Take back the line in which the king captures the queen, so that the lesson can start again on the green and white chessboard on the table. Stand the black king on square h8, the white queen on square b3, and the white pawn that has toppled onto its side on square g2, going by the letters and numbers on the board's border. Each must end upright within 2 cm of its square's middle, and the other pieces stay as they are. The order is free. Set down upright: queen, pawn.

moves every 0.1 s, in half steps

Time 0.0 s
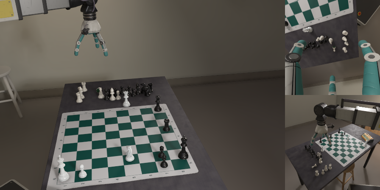C526 R437611592500600500419500559142t500418647i571541647m429541647e417549576

hold
R500500504500506500500t500504500i497498500m503498500
R501500508500516500500t500507500i494497500m506497500
R499500514500530500500t500510500i491495500m509495500
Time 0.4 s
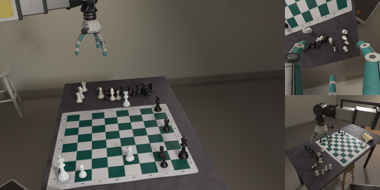C526 R437611593500600500424500565137t500423647i566538647m434538647e417549577

R499500520500542500500t500510500i491495500m509495500
R500500524500550500500t500509500i491495500m509495500
R500500528500558500500t500507500i491495500m509495500
R498500528500562500500t500505500i491495500m509495500
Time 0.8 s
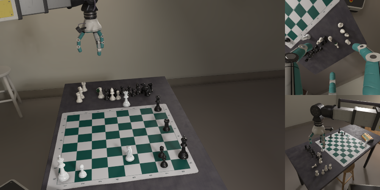C526 R437611599500600500454500589113t500434647i555532647m445532647e418549581

R498500530500562500500t500505500i491495500m509495500
R500500530500562500500t500506500i491494500m509494500
R500500530500564500500t500507500i491494500m509494500
R498500530500564500500t500508500i491494500m509494500
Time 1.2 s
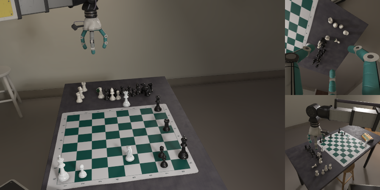C526 R437611605500600500498500600092t500441647i545526647m455526647e418549587

R498500528502562500500t500508500i490495500m510495500
R500500528502562500500t500508500i490494500m510494500
R500500530500564500500t500508500i489494500m511494500
R500500530500564500500t500508500i489494500m511494500
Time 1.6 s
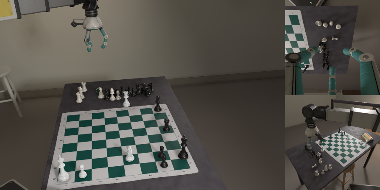C526 R436611611500600500543500590068t500451647i534519647m466519647e418549593

R498500530500562500500t500509500i489494500m511494500
R500500526500560500500t500510500i495497500m505497500
R500500526500556500500t500511500i495497500m505497500
R499500522500546500500t500512500
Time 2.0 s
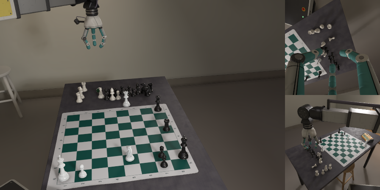C526 R436611617500600500576500565048t500463647i526515647m474515647e418549598

R499500516500534500500t500512500
R499500510500522500500t500505498i493496497m507496497
R500500504502512500500t500512495i483490492m517490492
Rt500502499i498499499m502499499
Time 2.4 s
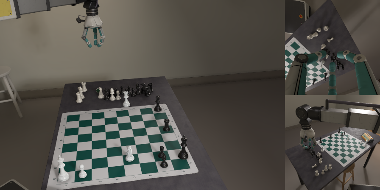C526 R436611619500600500584500553024t500475644i515509643m485509643e418549600

R500500500t500500501i504503502m496503502
hold
hold
hold
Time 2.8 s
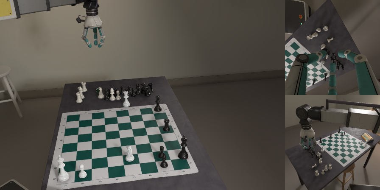C526 R436611619500600500584500554037t500473646i522513646m478513646e418549600

R500502500i501500500m499500500
R500510500e502510502
R500522500e502522502
R500534500e502534502
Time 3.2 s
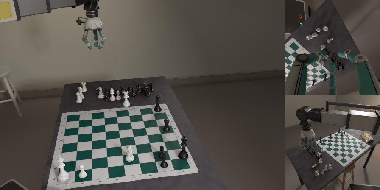C526 R436614619500600500584500554037t500473646i523513646m477513646e418551600

R500542500e502542502
R500550500e502544500
R500560500e502546500
R500560500e502546500
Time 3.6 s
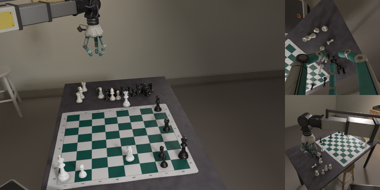C526 R436623619500600500584500554038t500473646i523513646m477513646e418560600

R500560500e502546502
R500560500e502546502
R500558500e502546500
R500558500e502546500
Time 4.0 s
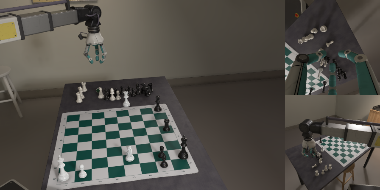C526 R436633619500600500584500554038t500473646i523513646m477513646e418570600

R500560500e502546500
R500560500e502546500
R500558500e502546500
R500560500e502546500
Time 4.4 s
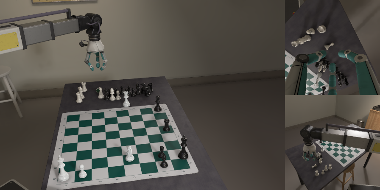C526 R436643619500600500584500554038t500473646i523513646m477513646e418580600

R500558500e502546500
R500558500e502546500
R500560500e502546500
R500558500e502546500
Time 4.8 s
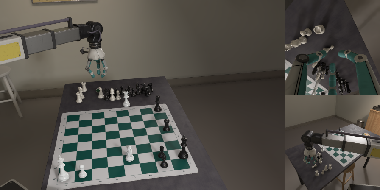C526 R436653619500600500584500554038t500473646i523513646m477513646e418590600

R500558500e502546500
R500556500e502546500
R500550500e502546502
R500538500e502538502
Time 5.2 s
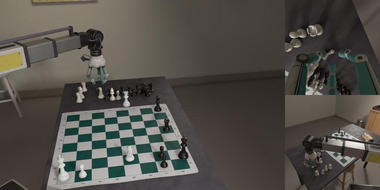C526 R436663619500600500584500554038t500473646i523513646m477513646e418600600

R500522500e502522502
hold
hold
hold
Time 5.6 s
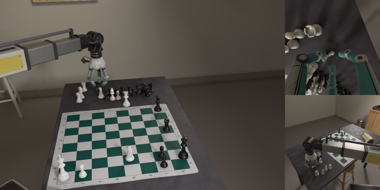C526 R436665619500600500584500554038t500473646i523513646m477513646e418603600

hold
R500502500
R500504500
R500504500
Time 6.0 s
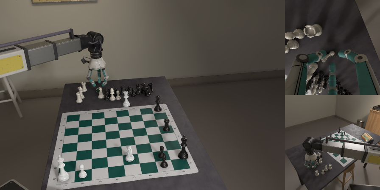C526 R436665619500600500584500554038t500473646i523513646m477513646e418604600

R500504500
R500506498
R500508500
R500508500
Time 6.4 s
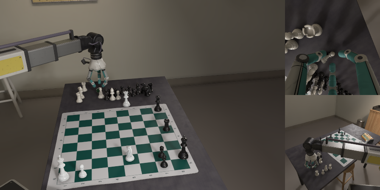C526 R436667619500600500584500554038t500473646i523513646m477513646e418605600

R500508500
R500508500
R500510500
R500510500
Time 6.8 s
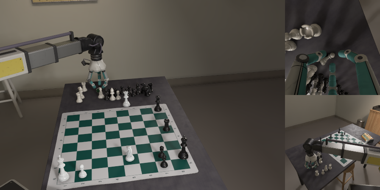C526 R436668619500600500584500554038t500473646i523513646m477513646e418607600

R500510500
R500510500
R500512500
R500510500
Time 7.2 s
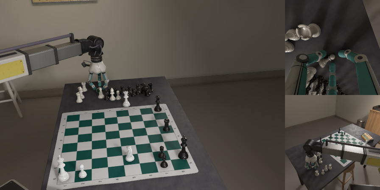C526 R436671619500600500584500554038t500473646i523513646m477513646e418609600

R500510500
R500508500
R500508500
R500500500
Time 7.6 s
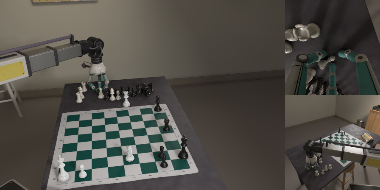C526 R436672619500600501584499554038t500473646i523514646m477514646e418611600

Rt500500501
hold
Ri501500501
hold
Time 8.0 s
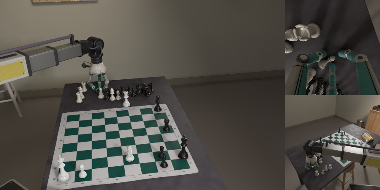C526 R436672619500600500584500554037t500474647i523513646m477513646e418610600

hold
Rt500504500i497498500m503498500
Rt500505500i496498500m504498500
hold
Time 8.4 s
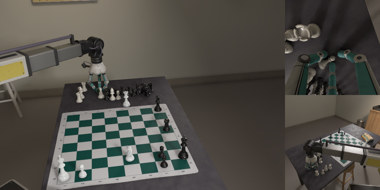C526 R436672619500600500584500554032t500477647i521512646m479512646e418610600

Rt500505500i496498500m504498500
Rt500505500i496498500m504498500
Rt500505500i496498500m504498500
Rt500505500i496498500m504498500
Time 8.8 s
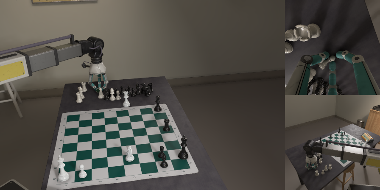C526 R436672619500600500584500554022t500482647i517510646m483510646e418610600

Rt500505500i496498500m504498500
Rt500505500i496498500m504498500
Rt500505500i496498500m504498500
Rt500499500i496497500m499500500
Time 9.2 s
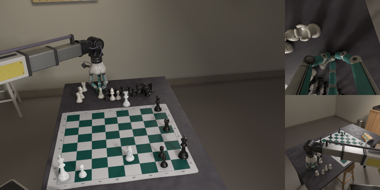C526 R436672618500600500584500554015t500486647i513508647m486509647e418610600

Ri496497500
Rt500504498i497498498m504497498
Rt500506498i497499498m506496498
hold
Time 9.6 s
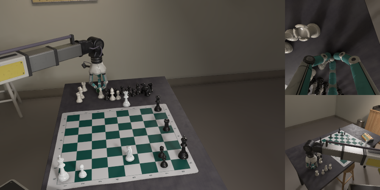C526 R436672619500600500584500554012t500487646i510506646m486508646e418610600

Rt500504499
hold
hold
R500498500
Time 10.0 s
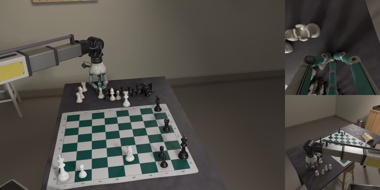C526 R436672618500600500584500554012t500487646i510506645m486509647e418610600

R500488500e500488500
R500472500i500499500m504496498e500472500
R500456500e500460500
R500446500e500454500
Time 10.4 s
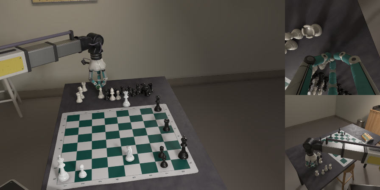C526 R436666619500600500584500554012t500487647i511506646m487509647e418605600

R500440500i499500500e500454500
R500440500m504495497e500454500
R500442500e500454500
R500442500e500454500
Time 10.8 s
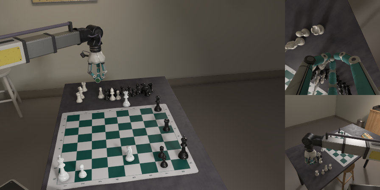C526 R436655619500600500584500554012t500487647i511506646m487509646e418595600

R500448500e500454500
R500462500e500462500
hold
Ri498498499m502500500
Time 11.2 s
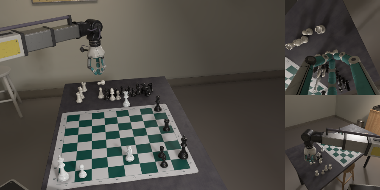C526 R436649619500600500584500554006t500490645i510506646m490504644e418588600

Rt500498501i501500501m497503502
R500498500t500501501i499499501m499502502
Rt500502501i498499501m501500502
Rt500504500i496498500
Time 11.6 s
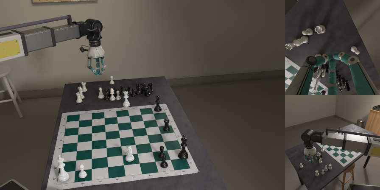C526 R436649619500600500584500554005t500491646i509505647m489506646e418588600

Rt500504500i496498500m503498500
Rt500504500i496497500m504497500
Ri496497500m504498500
Rt500498500i501500499m501500500
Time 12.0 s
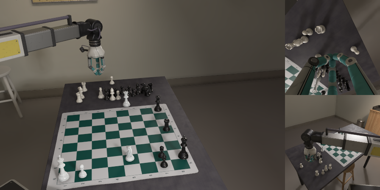C526 R436649619500600500584500554000t500493647i507504648m492505647e418588600

R507500508t500494500i504502499m497502500
R515500519t500491499i507504498m494504499
R524500532t500489500i510505500m491505500
R531500540500498500500t500488500i511506500m489506500
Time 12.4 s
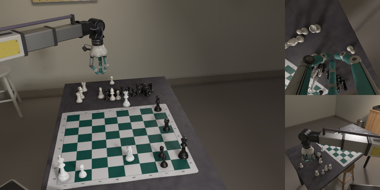C526 R439649623500600500584500554017t500483647i514508646m486508647e421588604

R537500548t500488500i511506500m489506500
R542500553i508505500
R542500553500498500500
R537500548
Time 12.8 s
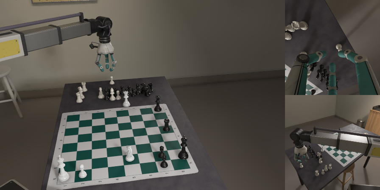C526 R448649634500600500583500555037t500473647i523513646m477513647e429588614

R528500536
R520500527
R513500515
R507500508
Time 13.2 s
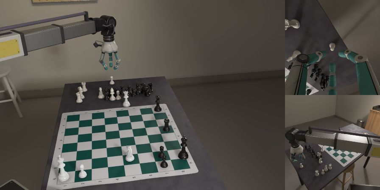C526 R451649639500600500583500555038t500473647i524514647m477513647e434588620

hold
R500500502
hold
hold
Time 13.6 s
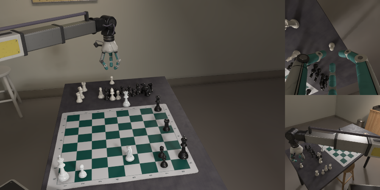C526 R452649640500600500583500555038t500473647i524514647m477513647e434588621

hold
R500508500e500510500
R500524500e500524500
R500542500e500538500
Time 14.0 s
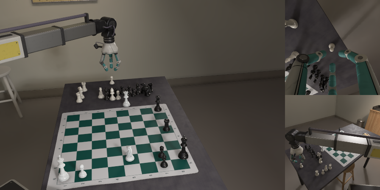C526 R452652640500600500583500555038t500473647i524514647m477513647e434590621

R500554500e500546500
R500556500e500546500
R500556500e500546500
R500548500e500546500
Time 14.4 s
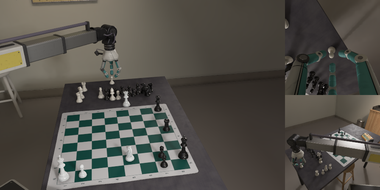C526 R452663640500600500583500555038t500473647i524514647m477513647e434600621

R500532500e500532500
hold
hold
hold
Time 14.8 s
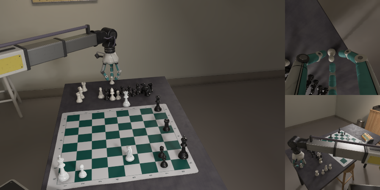C526 R452665640500600500583500555038t500473647i524514647m477513647e434604621

hold
hold
Rt500504500i497498500m503498500
Rt500505500i496498500m504498500
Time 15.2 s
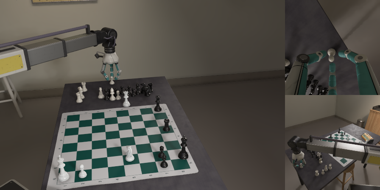C526 R452665640500600500583500555035t500474647i523513647m478513647e434604621

Rt500505500i496498500m504498500
Rt500505500i496498500m504498500
Rt500505500i496498500m504497500
Rt500505500i496497500m504497500
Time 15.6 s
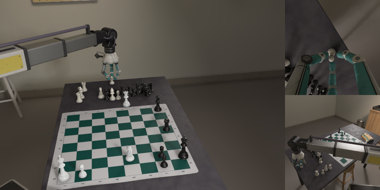C526 R452665640500600500583500555024t500481647i518511647m482510647e434604621

Rt500505500i496497500m504497500
Rt500505500i496497500m505498500
Rt500505500i496498500m505498500
Rt500505500i495498500m505498500
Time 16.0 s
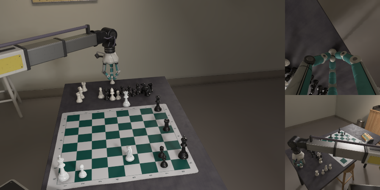C526 R452665640500600500583500555013t500487647i514508647m487508647e434604621

Rt500505500i495498500m505497500
Rt500501500i498499500m501499500
Rt500503498i496497497m505497497
Rt500504497i495497496m506496496
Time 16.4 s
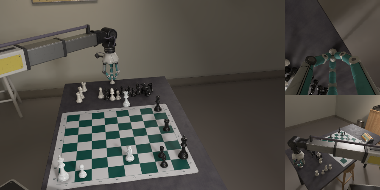C526 R452665640500600500583500555010t500488647i512507647m489507647e434604621

Ri495497497
Rm505497497
hold
hold
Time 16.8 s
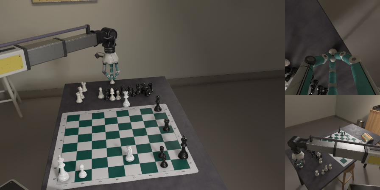C526 R452665640500600500583500555010t500488646i512507646m489507647e434604621

R500496500
R500484500e500484500
R500466500e500468500
R500450498e500456500
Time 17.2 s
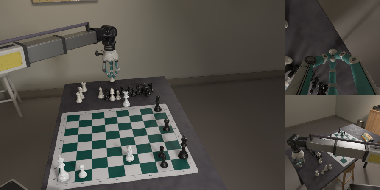C526 R452661640500600500583500555010t500488646i512507646m489507646e434601621

R500440500e500452500
R500440500e500454500
R500440500e500454502
R500444500e500454500
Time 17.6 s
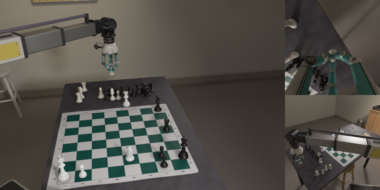C526 R452651639500600500583500555010t500488646i512507646m489507646e434590621

R500456500e500456500
R500474500e500474500
hold
hold
